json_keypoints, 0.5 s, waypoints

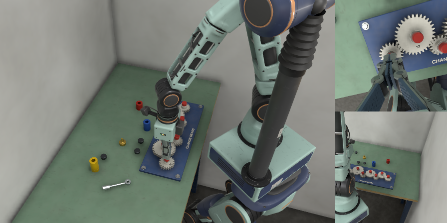R 186 271 69, 0 0 -100, 61 -79 1, 0. Camera -399 715 992, 57 -43 -70, -59 -81 2
{"arm": {"points": [185.0, 271.1, 189.4, 179.5, 278.6, 69.3, 191.7, 262.7, 69.5]}}

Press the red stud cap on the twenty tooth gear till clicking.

{"arm": {"points": [185.7, 270.9, 175.2, 180.1, 278.4, 55.1, 192.4, 262.3, 55.3]}}
